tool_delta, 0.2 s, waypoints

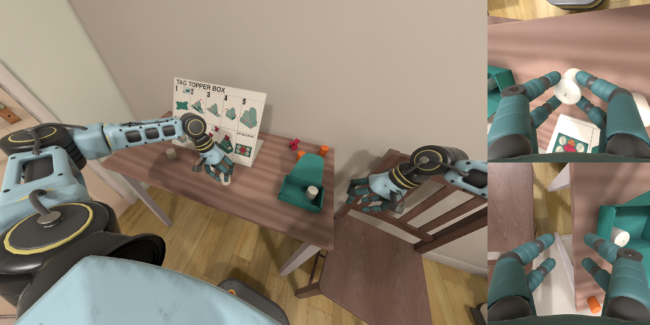R 372 476 262, -24 97 10, -89 -26 39, 36, tips 19 -26 131, 19 26 131, -19 26 131, -19 -26 131. L -74 490 374, 36 92 -15, -84 39 38, 17, tips 19 16 130, 19 -17 130, -19 -17 130, -19 16 130. Base. Head 27 48. Camera 567, 0 74 67, 100 0 0

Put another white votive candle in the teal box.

R500500500500499500499t500500500i500500500m500500500r500500500 L489443492500500500485t500494498i500510496m500511496r500491497 B500500500
